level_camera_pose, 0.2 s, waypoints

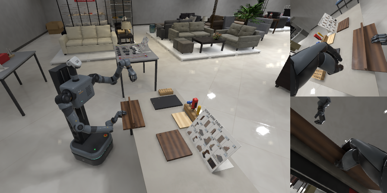R -234 1073 1260, 98 1 18, 0 -100 2, 11, tips 17 36 123, 25 64 125, 6 64 124, -14 64 121. L -163 800 1535, -1 100 0, -70 -1 71, 11, tips 17 -33 124, 25 -60 125, 6 -61 125, -14 -60 121. Base. Camera 1799, -1 56 83, 100 1 0
R441768565598501518500400502011t500500500i500500500m500500500r500500500 L459700634499600500430499571011t500500500i500500500m500500500r500500500 B500500500

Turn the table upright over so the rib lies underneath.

R441768565598502518502400502000t507542474i498472488m500485494r501492497
